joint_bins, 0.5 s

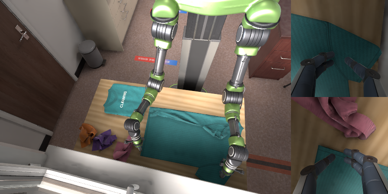R joints 14 20 83 26 -72 140, 641 -310 839, 0 0 -100, -90 -43 -1, 20, tips 0 -19 146, 12 19 147, -12 18 147. L joints 3 25 76 12 -63 161, 689 237 838, 0 0 -100, 97 -23 0, 25, tips 0 22 145, 12 -20 147, -12 -21 147. Torso joints 615. Base. Camera 821 -90 2022, -41 -20 -89, -21 97 -11

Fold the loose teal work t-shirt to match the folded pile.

124 130 124 120 136 142 40 128 128 128 128 128 128 128 128 128 126 135 116 126 134 131 50 128 128 128 128 128 128 128 128 128 128 128 128 128
